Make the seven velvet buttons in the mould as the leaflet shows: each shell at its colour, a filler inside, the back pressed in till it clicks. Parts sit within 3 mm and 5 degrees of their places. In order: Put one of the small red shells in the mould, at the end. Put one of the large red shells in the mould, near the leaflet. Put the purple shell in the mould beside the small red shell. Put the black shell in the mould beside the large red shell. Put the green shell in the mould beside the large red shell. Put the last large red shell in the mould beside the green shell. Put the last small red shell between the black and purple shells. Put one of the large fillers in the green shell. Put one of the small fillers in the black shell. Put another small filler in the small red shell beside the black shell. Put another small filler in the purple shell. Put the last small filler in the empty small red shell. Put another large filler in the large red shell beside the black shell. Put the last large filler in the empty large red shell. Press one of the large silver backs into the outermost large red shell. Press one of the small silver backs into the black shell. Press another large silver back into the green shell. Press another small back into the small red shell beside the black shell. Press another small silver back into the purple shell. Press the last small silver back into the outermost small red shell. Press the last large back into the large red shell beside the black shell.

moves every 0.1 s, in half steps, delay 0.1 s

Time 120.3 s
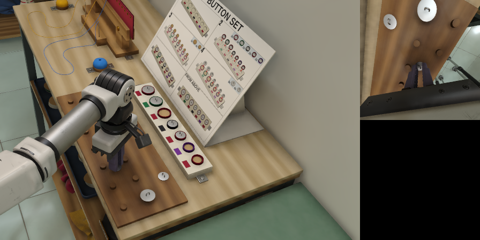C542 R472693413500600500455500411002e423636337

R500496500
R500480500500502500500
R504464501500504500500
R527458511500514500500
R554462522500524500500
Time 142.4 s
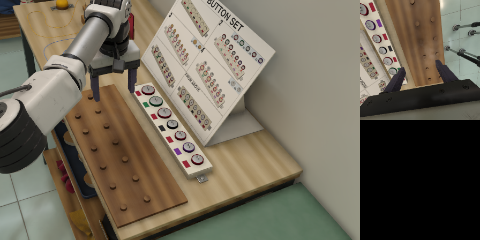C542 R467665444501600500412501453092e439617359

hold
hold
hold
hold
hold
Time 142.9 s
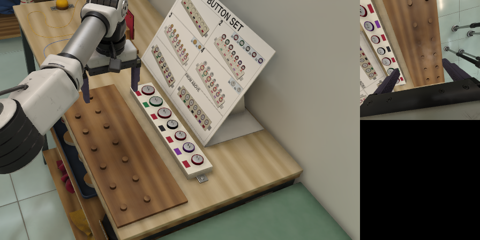C542 R466664444500600500411500454110e438617359

hold
hold
hold
hold
hold
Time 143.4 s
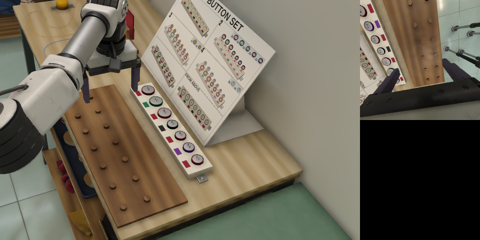C542 R466664444500600500411500454110e439617359

done
